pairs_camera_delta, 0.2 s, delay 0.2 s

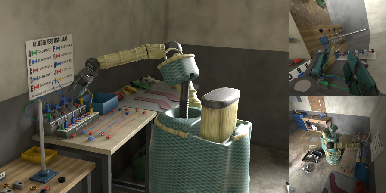R -371 -26 1913, -29 68 -67, -66 -65 -37, 41. Base. Camera 1561, 2 -96 -27

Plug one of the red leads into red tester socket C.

position x=-2 y=+59 z=+17 rotation rx=-13.3 ry=+18.3 rz=-10.5 grip=+1 | base forward=+0 left=+0 turn_left=+0.0
